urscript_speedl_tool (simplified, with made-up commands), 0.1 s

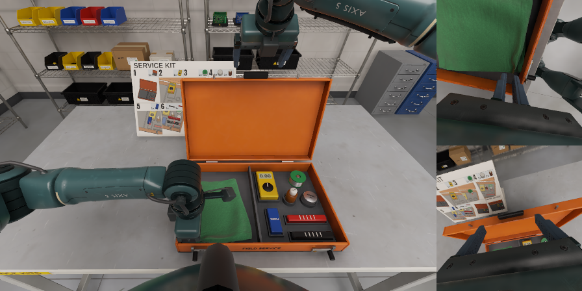R 103 189 517, 0 82 57, 100 -1 1, 105. L -59 492 221, 1 100 4, 0 4 -100, 14. Base. Head 0 43. Camera 557, 0 68 73, 100 0 0

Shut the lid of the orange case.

right: speedl(in_tool([0.000, 0.000, 0.000, 0.00, 0.00, 0.00]), a=5)
right: rq_move(12)
left: speedl(in_tool([-0.071, -0.013, -0.130, -0.01, 0.03, 0.79]), a=5)
left: rq_move(216)
set_base([0.000, 0.000, 0.00])
set_head([0.00, 0.00])
